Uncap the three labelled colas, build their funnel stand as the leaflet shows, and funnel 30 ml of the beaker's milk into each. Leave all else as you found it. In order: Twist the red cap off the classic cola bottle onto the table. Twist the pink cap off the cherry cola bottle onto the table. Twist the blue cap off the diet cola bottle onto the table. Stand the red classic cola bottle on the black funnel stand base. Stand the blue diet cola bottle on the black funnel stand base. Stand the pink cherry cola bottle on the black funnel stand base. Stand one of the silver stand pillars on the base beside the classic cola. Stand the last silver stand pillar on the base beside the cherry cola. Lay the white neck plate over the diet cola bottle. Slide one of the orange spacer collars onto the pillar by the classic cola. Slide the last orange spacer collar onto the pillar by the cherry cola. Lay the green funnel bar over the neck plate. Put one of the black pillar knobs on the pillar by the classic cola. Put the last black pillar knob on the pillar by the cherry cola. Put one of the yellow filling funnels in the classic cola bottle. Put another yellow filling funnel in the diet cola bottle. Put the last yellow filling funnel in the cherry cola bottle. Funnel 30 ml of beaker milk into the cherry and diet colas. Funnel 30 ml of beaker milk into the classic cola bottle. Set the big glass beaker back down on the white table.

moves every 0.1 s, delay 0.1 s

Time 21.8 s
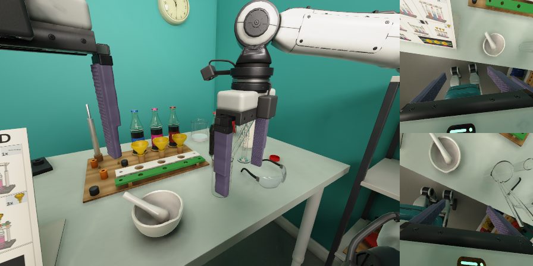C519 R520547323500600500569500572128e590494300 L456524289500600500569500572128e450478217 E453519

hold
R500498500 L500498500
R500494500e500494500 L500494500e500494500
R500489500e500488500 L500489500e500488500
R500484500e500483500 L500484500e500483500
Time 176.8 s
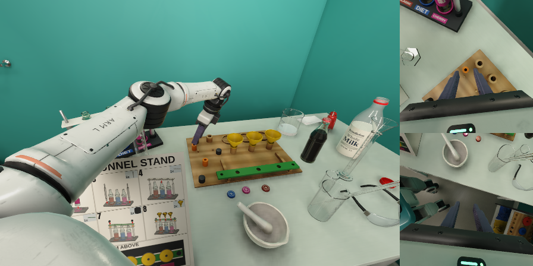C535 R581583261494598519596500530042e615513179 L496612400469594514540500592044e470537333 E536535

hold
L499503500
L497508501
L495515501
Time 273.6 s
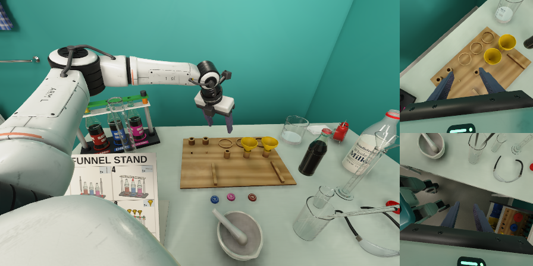C535 R585585249497598520599500516042e608514163 L527593392528589536578501438078e439522341 E544535

L552517490503515497500e533502504
L547516492502513497500
L534512495501509498500
L519506498501505499500
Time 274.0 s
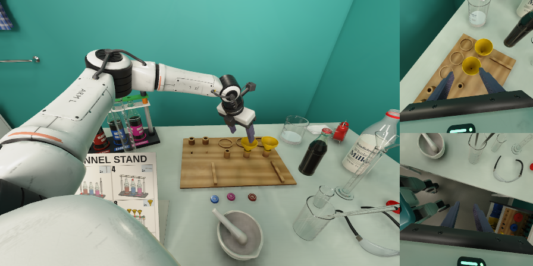C535 R585584249497598520599500516042e608514163 L547600387537587532565500424078e453524342 E544535

L508503499501502499500
hold
hold
hold
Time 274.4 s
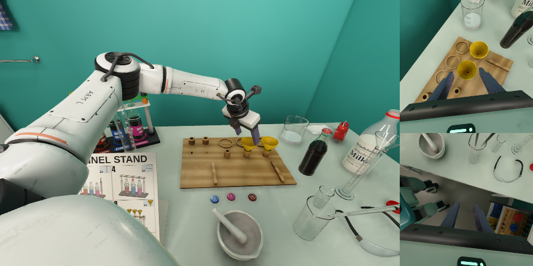C535 R585584249497598520599500516042e608514163 L549600387539586532563500423078e454524342 E544535

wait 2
L501503501
L502507502
L505513504500501500500
L508518505
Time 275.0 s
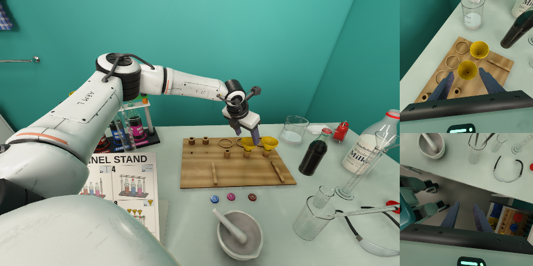C535 R585584249497598520599500516042e608514163 L550602388539586532563500422078e456526343 E544535

L508519505
L507516505
L505510504
L503505502
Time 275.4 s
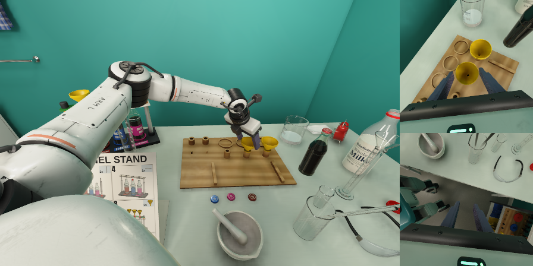C535 R585584249497598520599500516042e608514163 L553610390539587532563500422078e460530343 E544535

hold
L500501500
L500500500500500500488
hold
L500500500
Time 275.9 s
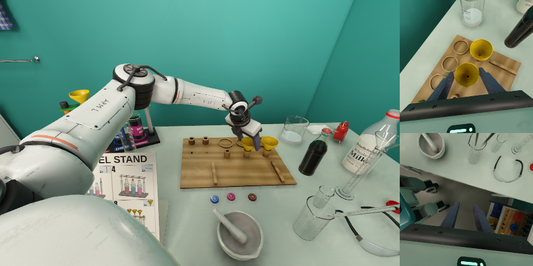C535 R585584249497598520599500516042e608514163 L554611390539587532563500422078e461530343 E544535

hold
hold
hold
L500495500
L500489500
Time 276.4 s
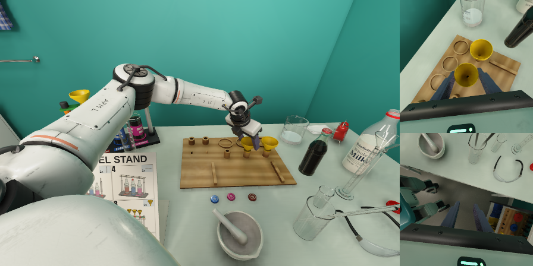C535 R585584249497598520599500516042e608514163 L554610390539586532563500422069e461530343 E544535

L500480500
L498474501
L492473502500496500500
L482477505500492500500
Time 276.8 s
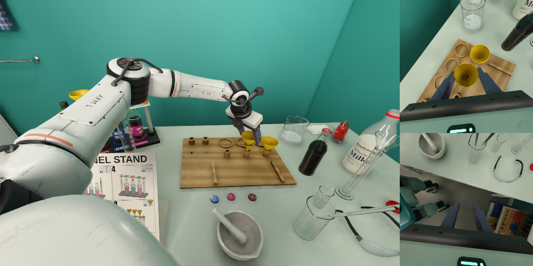C535 R585584249497598520599500516042e608514163 L552600391538586533565500424069e458526342 E544535

L466478509500485500500
L452476514499479500500e471483497
L445474515499476500500
L444473515500475501500
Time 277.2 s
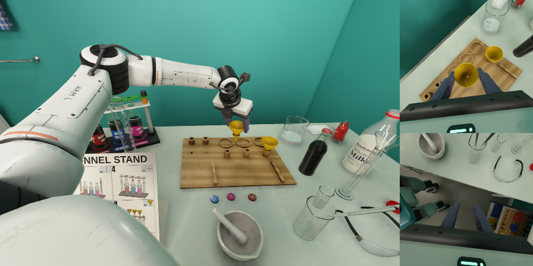C535 R585584249497598520599500516042e608514163 L533589396528586542584499445069e445519341 E544535

L444474515500475501500
L444474515500475500500
L443474515500475500500
L443475514500475501500e481493493
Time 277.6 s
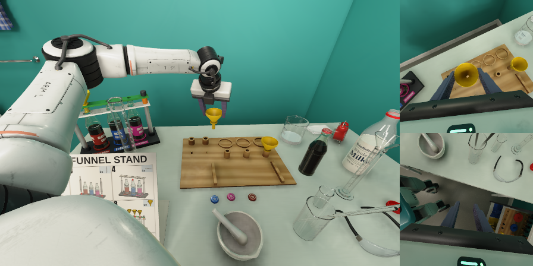C535 R585584249497598520599500516042e608514163 L509578403511586549598499480069e433517339 E544535

L443475514499475501500e484493493
L443475514499475501500e486496494
L442477513500475501500e487502496
L442477512500475501500e489504497
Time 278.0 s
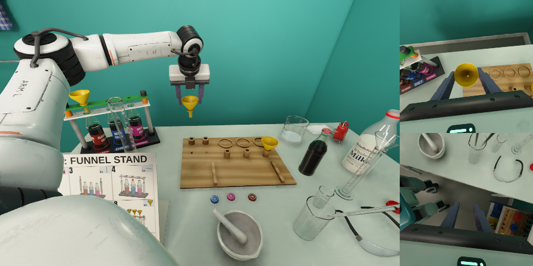C535 R585584249497598520599500516042e608514163 L483567409491587549598499518069e426516336 E544535

L441478511500475501500e491501497
L441479510500475501500e493498496
L441481509500475501500e496497497
L440482508500475501500e497496497
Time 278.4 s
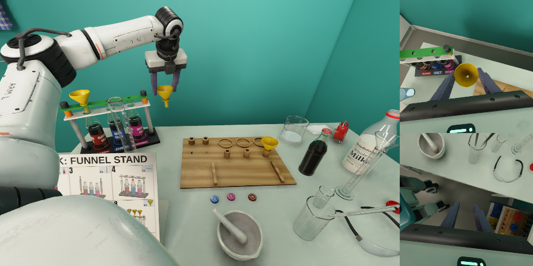C535 R585584249497598520599500516042e608514163 L457557414474587542584500554069e422515335 E544535

L440483507501475501500
L440485506501475501500
L440488505500476501500
L440489504500476501500
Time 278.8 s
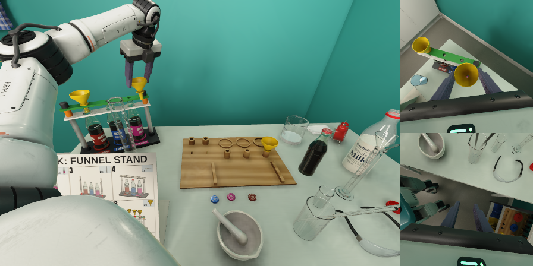C535 R585584249497598520599500516042e608514163 L430551417460587529558500581069e423514334 E544535

L440493502500476501500
L443496501501478501500
L454499501501483501500
L466502500500487501500
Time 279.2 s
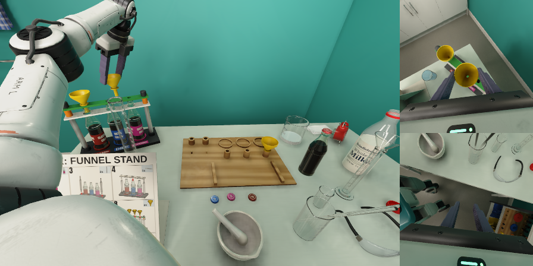C535 R585584249497598520599500516042e608514163 L406549417453587514528500596069e430513337 E544535

L478503500500491501500
L488503501501496501500
L495503502501499501500
hold
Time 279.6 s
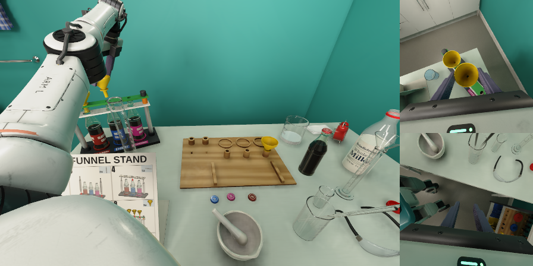C535 R585584249497598520599500516042e608514163 L399551417452587510520500598069e438514339 E544535

L500500501500500501500
hold
hold
hold
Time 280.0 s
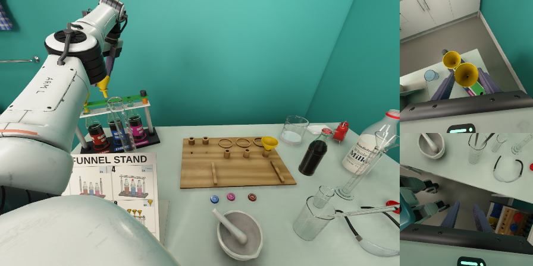C535 R585584249497598520599500516042e608514163 L399551417451587510519500598069e439514339 E544535

L500502500
L501504500
L501506499
L501509497
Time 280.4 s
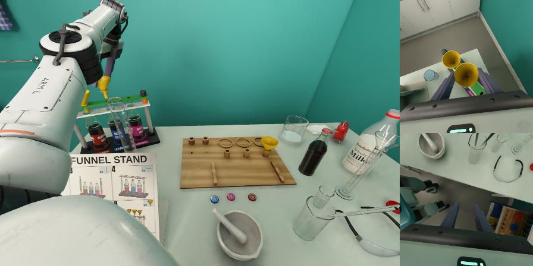C535 R585584249497598520599500516042e608514163 L399552417451586510520500598069e434515338 E544535

L500510498
L500509499
L501506500
L500504500
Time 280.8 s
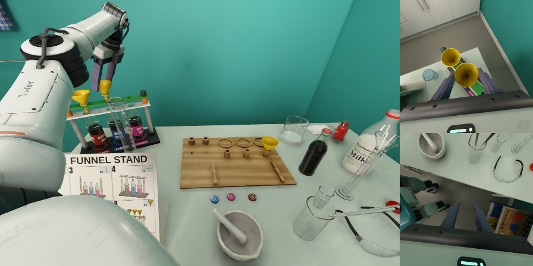C535 R585584249497598520599500516042e608514163 L399556417451586510519500598069e428516337 E544535

hold
hold
hold
L500504500
L500509500
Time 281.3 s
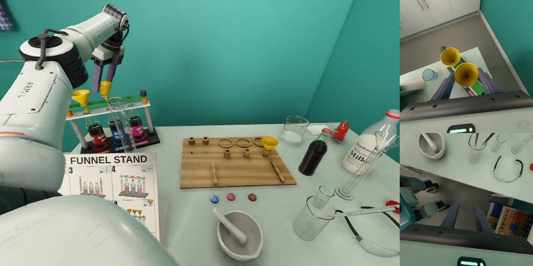C535 R585584249497598520599500516042e608514163 L399557417451587510520500598069e428517337 E544535

L500513500
L500513500
L500510500
L500506499500500500509
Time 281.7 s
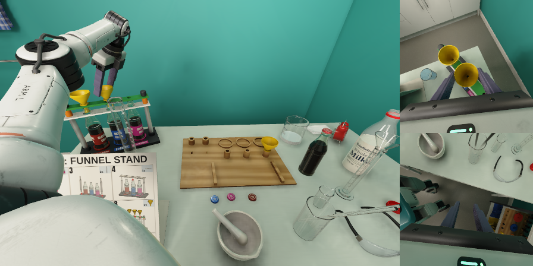C535 R585584249497598520599500516042e608514163 L399562417451586510520500598069e425519337 E544535

hold
hold
hold
hold
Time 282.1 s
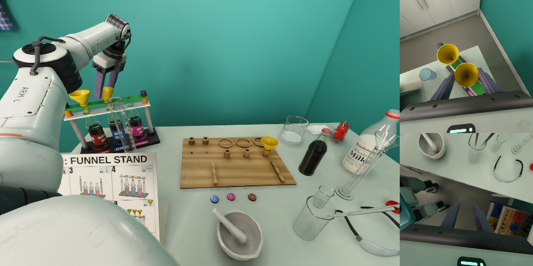C535 R585584249497598520599500516042e608514163 L399563416451586510520500598078e424519337 E544535

L500500500
hold
hold
hold
L502496500
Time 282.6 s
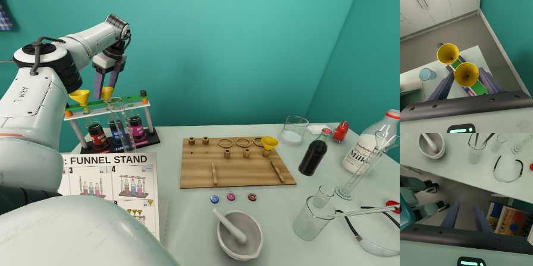C535 R585584249497598520599500516042e608514163 L399563417451586510520500598078e424519337 E544535

L505491499
L510483498
L514478498
L519480497500501500500
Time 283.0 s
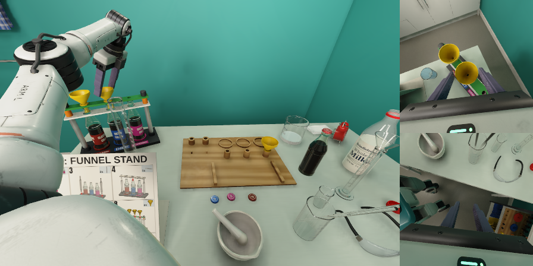C535 R585584249497598520599500516042e608514163 L403558416451587510520500598078e427516337 E544535

L525488497500502501500
L538500496500504502500
L550510496501507502500
L555514495501509503500e500500500
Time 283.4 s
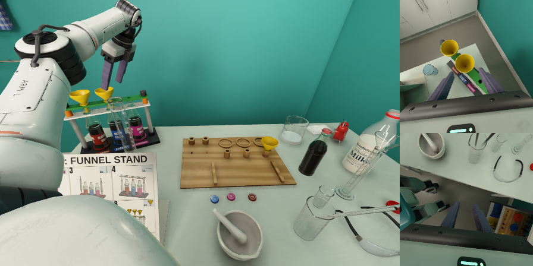C535 R585584249497598520599500516042e608514163 L417554414450585513525500597078e427515337 E544535

L556516494500510503500
L557517494500511502500
L557517494501511502500
L556517493501512502500
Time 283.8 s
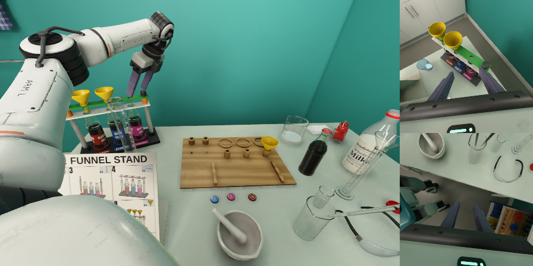C535 R585584249497598520599500516042e608514163 L442561411448583522540500592078e432515338 E544535

L557516492501513502500
L557516492501513502500
L557517492501513501500
L557517492501514501500
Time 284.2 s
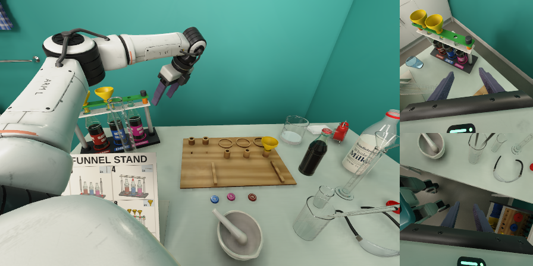C535 R585584249497598520599500516042e608514163 L467568408450580534557500582078e441515340 E544535

L556516491501515501500e528497502
L557516491501515501500e529499501
L557516491502515501500e530502501
L557517490502515501500
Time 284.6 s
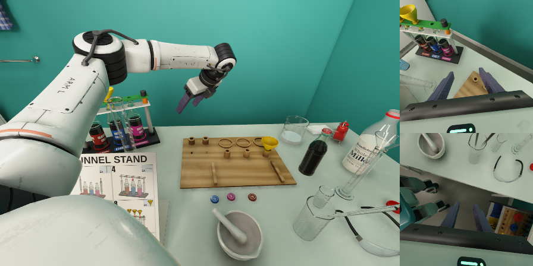C535 R585584249497598520599500516042e608514163 L492576403458578546574500567078e455516340 E544535

L558517489501516500500
L558517489501516500500
L557516489501516500500
L557516488500516500500
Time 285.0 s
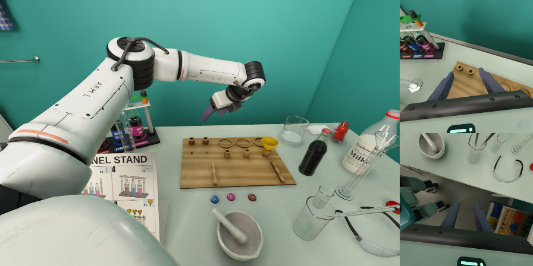C535 R585584249497598520599500516042e608514163 L518583398469576557588500548078e470519339 E544535

L558517487500516500500
L558517487501516500500
L558517487501515499500
L558517486500515499500
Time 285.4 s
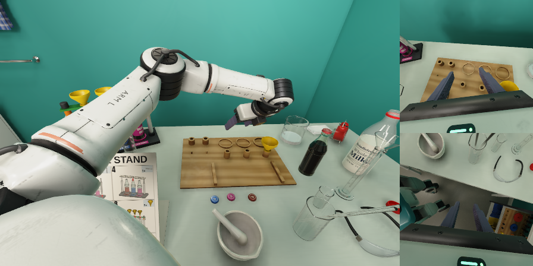C535 R585584249497598520599500516042e608514163 L543591392483576563597500526078e485524334 E544535

L557518486499515499500
L554517487499514499500
L548515488500513500500
L533511492500509500500
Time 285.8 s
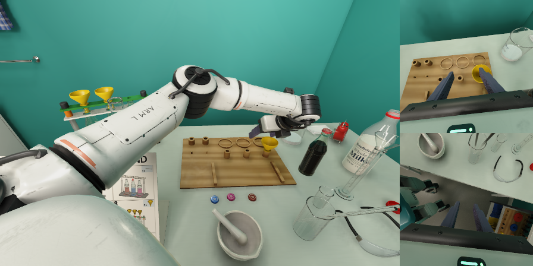C535 R585584249497598520599500516042e608514163 L568599385497577564600500505078e500531326 E544535

L518506497500505499500
L507502500
hold
L500500500
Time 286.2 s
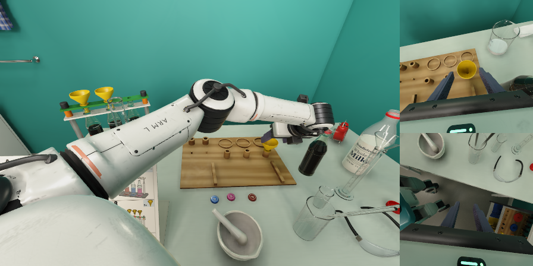C535 R585584249497598520599500516042e608514163 L575601384501577564600500498078e503533324 E544535

hold
hold
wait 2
L500503503
L500506506
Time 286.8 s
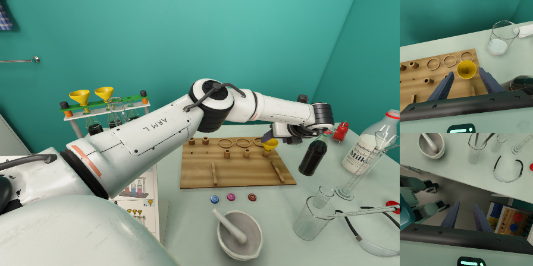C535 R585584249497598520599500516042e608514163 L575601384502577564600499498078e503534324 E544535

L500512510
L500517514500500501500
L501518515
L500515513
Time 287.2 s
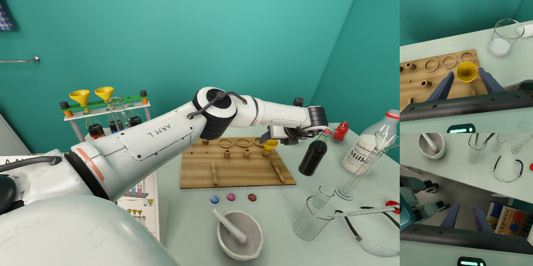C535 R585584249497598520599500516042e608514163 L575607389501577564600501498078e506540321 E544535

L500510508
L501505504
L501502501
hold
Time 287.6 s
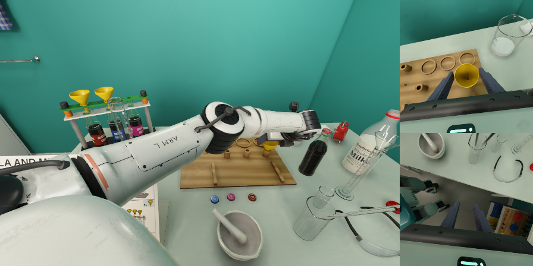C535 R585584249497598520599500516042e608514163 L575611392501577564600500498078e508543319 E544535

L500500500500500500489
L499500501
hold
L500500500
hold
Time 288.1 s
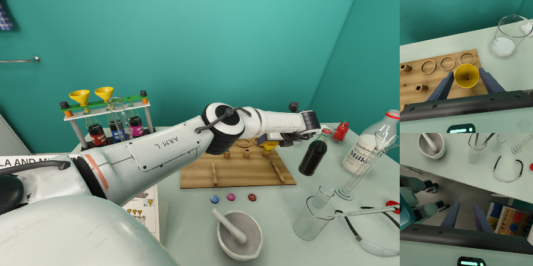C535 R585584249497598520599500516042e608514163 L575611392501577564600500498069e508543319 E544535

hold
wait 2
L500495500
L500489500
L500480500
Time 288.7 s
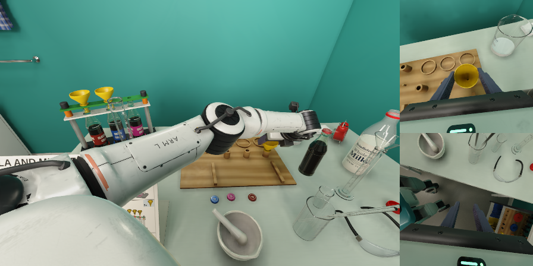C535 R585585249497598520599500516042e608514163 L575609392501577564600500498069e507542319 E544535

L499474500
L491474502500497500500
L480478504500494500500
L464480507500490500500
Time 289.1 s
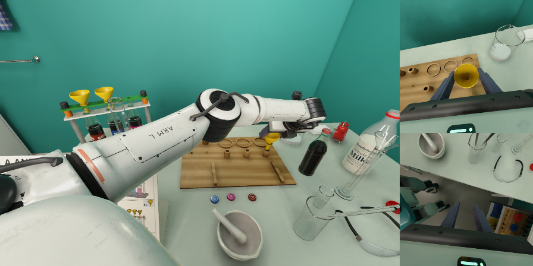C535 R585585249497598520599500516042e608514163 L572599393499576564600500501069e503534324 E544535

L449480510500486500500
L442479511499484500500
L441478511499483500500
L442478510500484501500
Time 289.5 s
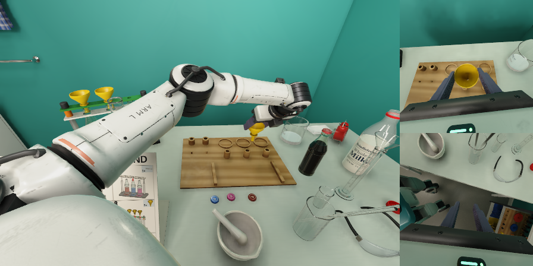C535 R585584249497598520599500516042e608514163 L551590397486577563598500522069e487525333 E544535

L442478510500485501500
L441478510500485500500
L442477510499485500500
L443477510499485501500e470487504
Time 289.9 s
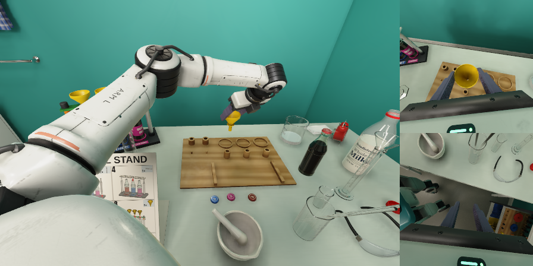C535 R585584249497598520599500516042e608514163 L525580402473577558590499543069e471518338 E544535

L443478510500486501500e469486502
L443478510500486501500
L443478510500486500500
L444478511500487500500
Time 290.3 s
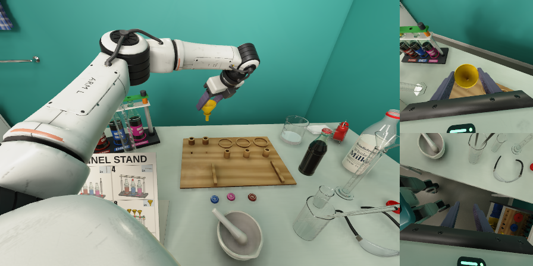C535 R585584249497598520599500516042e608514163 L500570407461577551579500561069e457513340 E544535

L444478511500488501500
L443479511500488501500
L443480511500488501500
L443481512500488501500
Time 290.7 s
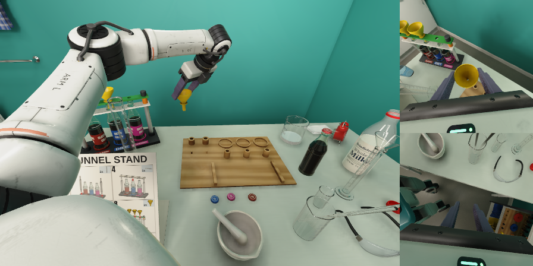C535 R585584249497598520599500516042e608514163 L475560412452577542566500575069e445512339 E544535

L443482512500488500500
L443484512500489500500
L443485513500490501500
L443487514501490501500
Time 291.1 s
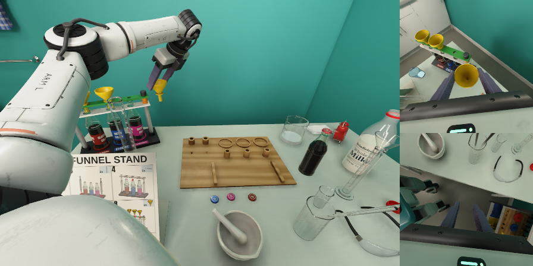C535 R585584249497598520599500516042e608514163 L449553418446577533552501585069e438512338 E544535

L444490514501490501500
L446495514500491501500
L453498513500493501500
L470501509501495501500
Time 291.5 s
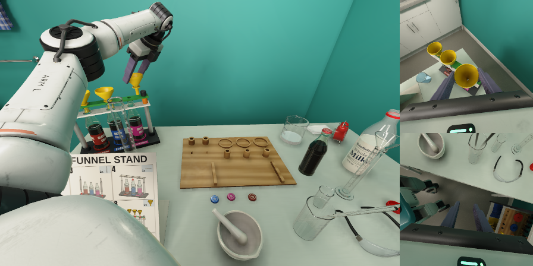C535 R585584249497598520599500516042e608514163 L425549424441577524539501592069e440513339 E544535

L487503505
L497502503
hold
hold
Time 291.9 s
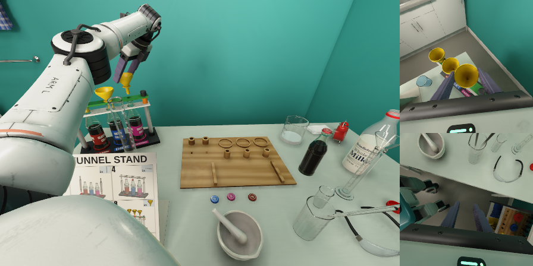C535 R585584249497598520599500516042e608514163 L418550426440577523536500593069e441514340 E544535

hold
hold
L500502500
L500505500
L500508500
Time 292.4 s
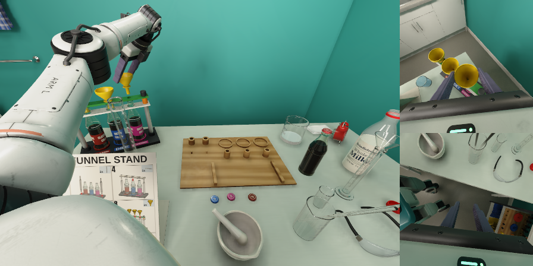C535 R585584249497598520599500516042e608514163 L419551426440576523536500593069e440515340 E544535

L500510500
L500510500
L500508500
L500506500
